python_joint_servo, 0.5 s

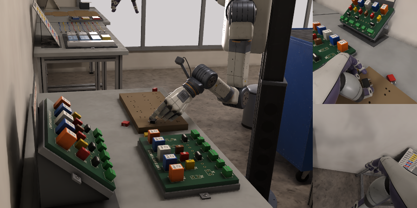R joints 114 27 -97 92 -102 78 -112, 614 -64 327, 0 0 -100, 100 0 0, 96, tips 15 -12 123, 21 106 124, 4 106 125, -13 107 122, -28 104 102. L joints -3 -2 64 124 23 -69 38, 347 570 52, 70 -8 -71, -12 -99 0, 20, tips 15 -22 125, 15 -72 125, 6 -43 74, -10 -41 66, -22 -39 60. Torso joints 727. Base. Camera 149 1815 554, 14 -93 -35, -99 -17 4
right.servo_j([1.989, 0.465, -1.694, 1.610, -1.788, 1.358, -1.960])
right.gripper.move(0.096)
right.move_thumb(0.015, -0.012, 0.123)
right.move_index(0.021, 0.106, 0.124)
right.move_middle(0.004, 0.106, 0.125)
right.move_ring(-0.013, 0.107, 0.122)
right.move_little(-0.028, 0.104, 0.102)
left.servo_j([-0.059, -0.038, 1.121, 2.170, 0.395, -1.201, 0.657])
left.gripper.move(0.020)
left.move_thumb(0.015, -0.022, 0.125)
left.move_index(0.015, -0.072, 0.125)
left.move_middle(0.006, -0.043, 0.074)
left.move_ring(-0.010, -0.041, 0.066)
left.move_little(-0.022, -0.039, 0.060)
torso.move(0.727)
base.move(0.000, 0.000, 0.000)

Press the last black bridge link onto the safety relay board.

right.servo_j([1.988, 0.466, -1.694, 1.611, -1.788, 1.357, -1.960])
left.servo_j([-0.098, -0.039, 1.101, 2.141, 0.413, -1.138, 0.673])
left.gripper.move(0.021)
left.move_little(-0.021, -0.039, 0.060)
